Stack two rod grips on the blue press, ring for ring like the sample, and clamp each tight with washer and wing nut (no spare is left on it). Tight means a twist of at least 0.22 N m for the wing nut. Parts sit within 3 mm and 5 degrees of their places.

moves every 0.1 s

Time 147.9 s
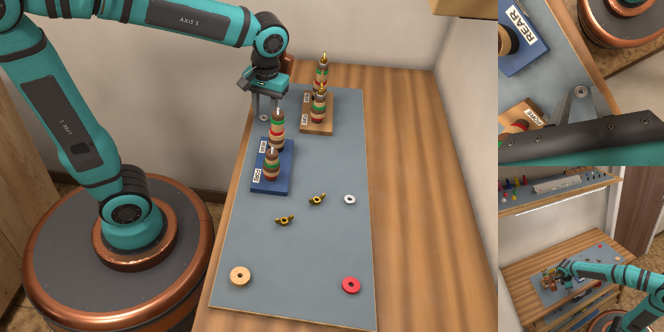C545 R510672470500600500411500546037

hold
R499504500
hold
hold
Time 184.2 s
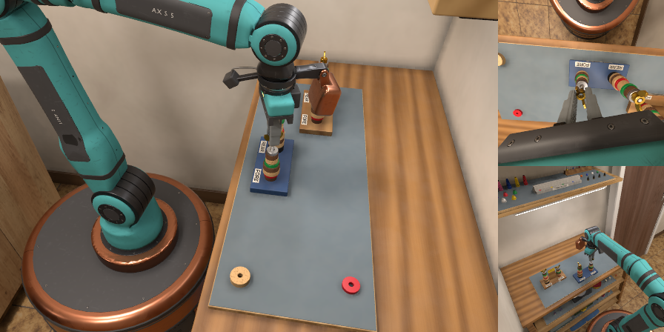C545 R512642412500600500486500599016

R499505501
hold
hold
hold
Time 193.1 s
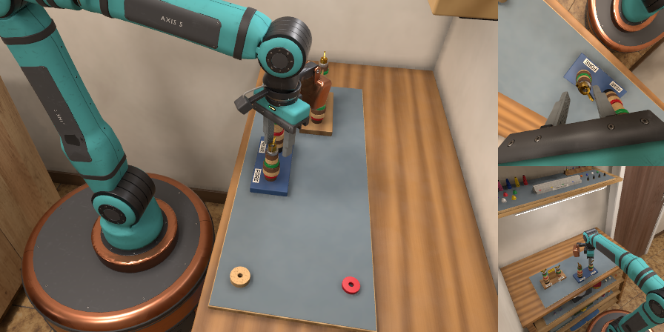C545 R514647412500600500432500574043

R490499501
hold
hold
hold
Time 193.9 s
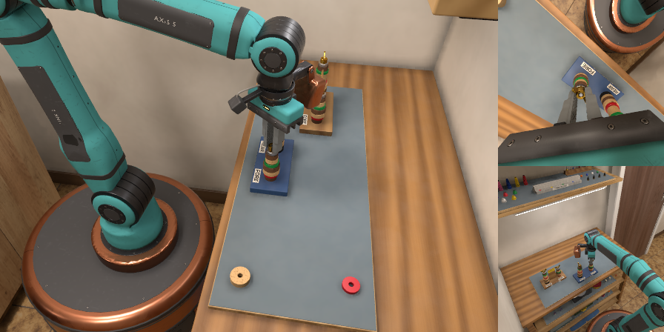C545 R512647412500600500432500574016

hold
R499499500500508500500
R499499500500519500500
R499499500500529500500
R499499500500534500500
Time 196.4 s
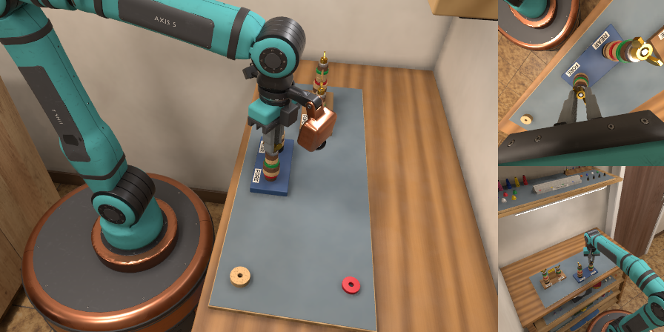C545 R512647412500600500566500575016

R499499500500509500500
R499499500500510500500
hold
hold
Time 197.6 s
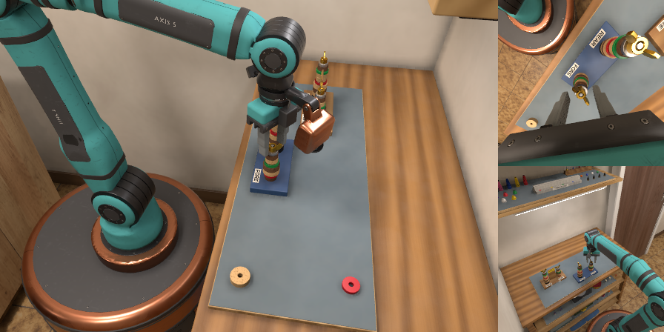C545 R512647412500600500573500568044

R499477501
R499460501
R499446501500500500536
R498435500
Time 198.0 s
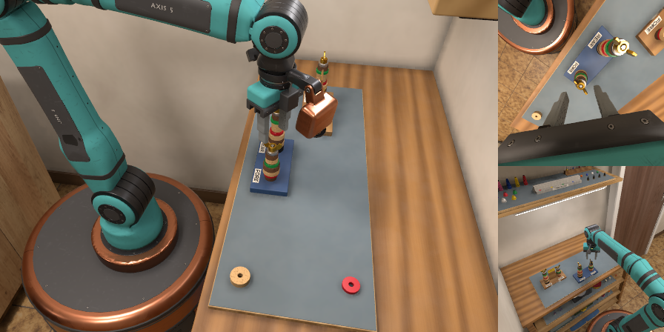C545 R512635412500600500573500568059

R496430501
R484434504
R471443508
R459459510
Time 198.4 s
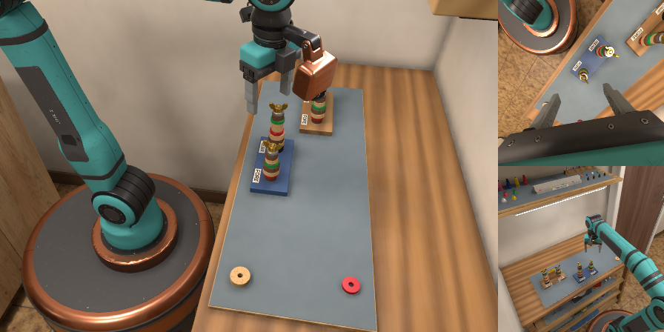C545 R507616413500600500573500568080

R456474511
R462486509
R472493507
R483496505
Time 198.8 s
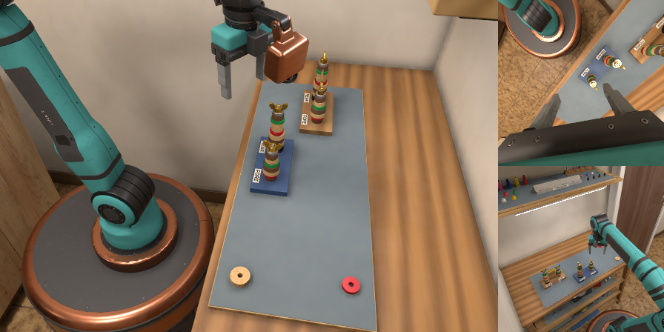C545 R496611416500600500573500568080

hold
hold
hold
hold
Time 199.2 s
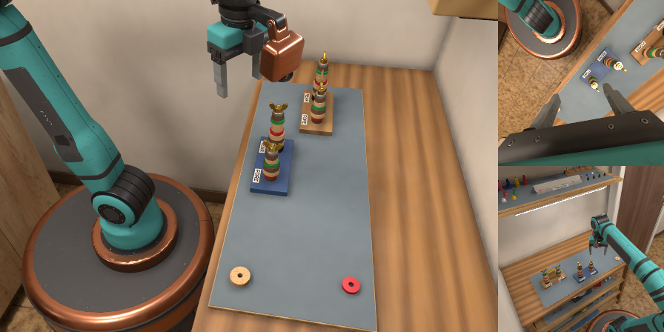C545 R495611416500600500573500568080

hold
hold
hold
hold
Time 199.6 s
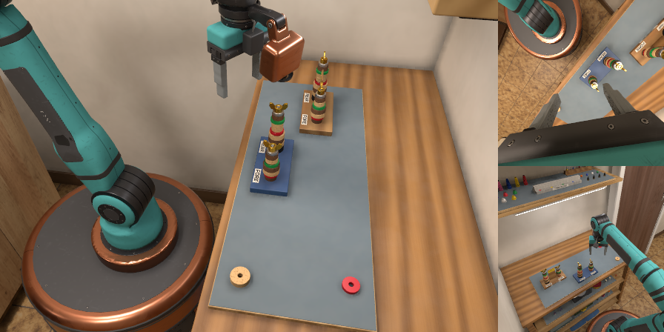C545 R495611416499600500573500568080

hold
hold
hold
hold
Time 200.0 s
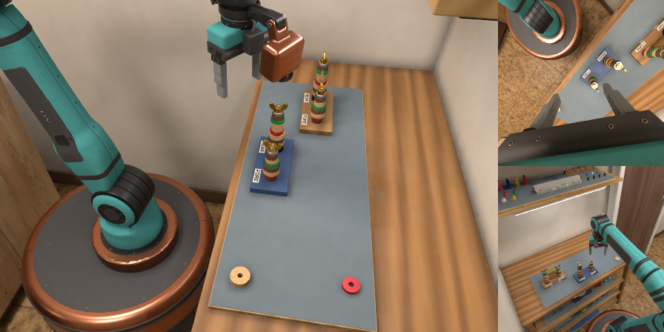C545 R495611416499600500573500568080

done
